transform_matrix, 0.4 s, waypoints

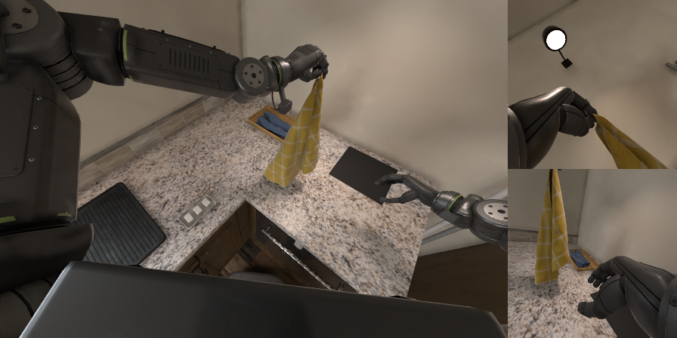R 403 -352 1152, 17 54 -83, 96 9 25, 35, tips 13 16 105, 18 63 105, 3 64 106, -10 64 102, -23 65 91. L 566 -113 1397, 49 -62 -62, -36 51 -78, 0, tips 11 -49 97, 18 -44 104, 3 -44 104, -10 -41 102, -23 -43 92. Base. Head 6 54. Camera 126 5 1603, 58 6 -81, 10 -100 0
right matrix: -0.205 0.965 0.165 0.403 0.839 0.087 0.537 -0.352 0.504 0.249 -0.827 1.152; gripper: 0.035; thumb: 0.013 0.016 0.105; index: 0.018 0.063 0.105; middle: 0.003 0.064 0.106; ring: -0.010 0.064 0.102; little: -0.023 0.065 0.091
left matrix: -0.798 -0.356 0.486 0.566 -0.602 0.509 -0.616 -0.113 -0.028 -0.784 -0.620 1.397; gripper: 0.000; thumb: 0.011 -0.049 0.097; index: 0.018 -0.044 0.104; middle: 0.003 -0.044 0.104; ring: -0.010 -0.041 0.102; little: -0.023 -0.043 0.092
base: 0.000 0.000 0.000
head: 0.100 0.948

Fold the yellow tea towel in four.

right matrix: -0.203 0.965 0.165 0.403 0.840 0.085 0.536 -0.352 0.503 0.248 -0.828 1.152; ring: -0.010 0.065 0.102; little: -0.023 0.066 0.091
left matrix: -0.799 -0.356 0.485 0.566 -0.601 0.508 -0.617 -0.114 -0.027 -0.784 -0.620 1.397; thumb: 0.017 -0.063 0.088; index: 0.017 -0.029 0.096; middle: 0.004 -0.037 0.100
base: -0.013 0.007 -0.236
